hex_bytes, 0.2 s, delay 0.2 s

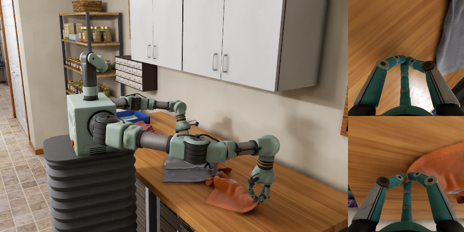R 348 679 1167, -3 99 10, -26 -10 96, 4, tips 0 -6 146, 9 7 146, -9 9 146. L 77 721 1867, 19 91 -37, 42 -41 -81, 0, tips 0 7 147, 10 -3 147, -2 -5 142. Base. Camera 765, 0 28 96, 100 -1 0

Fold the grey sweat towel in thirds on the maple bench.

800800800800800800E198008008008008008008008008008278EA7E483A7DA895A738008D87FB8A979980274E7A1801800800800
